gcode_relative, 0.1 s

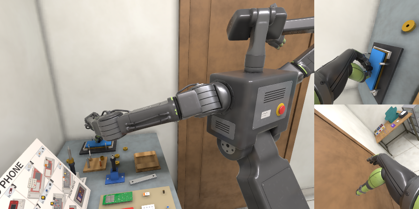R 216 -383 586, 82 -55 -14, -57 -80 -20, 96, tips 15 -12 123, 21 106 124, 4 106 125, -13 107 122, -28 104 102. L 607 472 53, 37 28 -89, -65 76 -3, 15, tips 15 -31 124, 24 -62 125, 6 -60 125, -10 -43 56, -22 -41 51. Base. Camera -399 636 578, 83 -46 -32, -49 -87 -2

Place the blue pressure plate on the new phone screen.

T2 G91 G1 X-0.3 Y0.4 Z0.3 A0.0 B0.0 C0.0 S0.5
